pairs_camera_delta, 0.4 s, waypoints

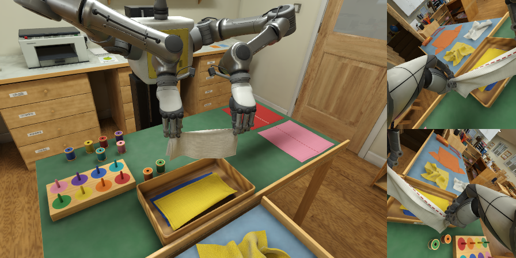R -58 14 698, -5 84 55, 20 55 -81, 0, tips 17 43 133, 26 52 135, 6 51 136, -11 51 131. L 141 -1 735, -4 83 55, -20 -55 81, 0, tips 19 -53 132, 25 -68 133, 6 -57 138, -11 -58 131. Base. Camera 1360, 4 -84 -55

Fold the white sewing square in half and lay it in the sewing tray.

R: position x=-24 y=+19 z=-30 rotation rx=+0.3 ry=-8.0 rz=-5.6 thumb thumb_x=+5 thumb_y=+36 thumb_z=-20 index index_x=-8 index_y=-22 index_z=-12 middle middle_x=+0 middle_y=-12 middle_z=-7 ring ring_x=+0 ring_y=+0 ring_z=+0 | L: position x=-33 y=+1 z=-1 rotation rx=+0.7 ry=-7.7 rz=-5.1 thumb thumb_x=+4 thumb_y=-32 thumb_z=-20 index index_x=-2 index_y=+15 index_z=-5 middle middle_x=-1 middle_y=+19 middle_z=-10 ring ring_x=+0 ring_y=+0 ring_z=+0 | base forward=+0 left=+0 turn_left=+0.0
